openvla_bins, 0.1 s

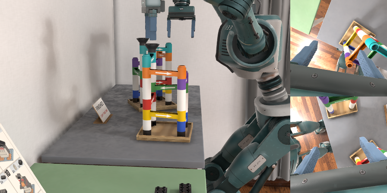R 154 -268 1708, -5 99 -9, -99 -3 17, 90. L 18 -203 1310, 1 98 22, -13 -21 97, 90. Base. Camera 486, -1 -98 -22

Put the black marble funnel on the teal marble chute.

128 128 128 128 128 128 209 128 129 122 128 128 128 208 128 128 128
